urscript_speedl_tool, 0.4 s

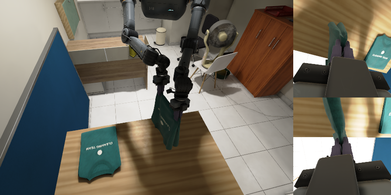R 95 664 633, 0 96 -28, -92 -12 -38, 7. L 179 664 443, 0 96 -28, -92 -11 -38, 9. Base. Camera 1838, 1 75 67, 100 -1 0

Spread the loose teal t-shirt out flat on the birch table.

speedl(in_tool([-0.027, 0.099, -0.007, -0.09, 0.06, -0.30]), a=5) # right
rq_move(243) # right
speedl(in_tool([-0.029, 0.042, -0.012, -0.07, 0.07, -0.29]), a=5) # left
rq_move(241) # left
set_base([0.000, 0.000, 0.000])
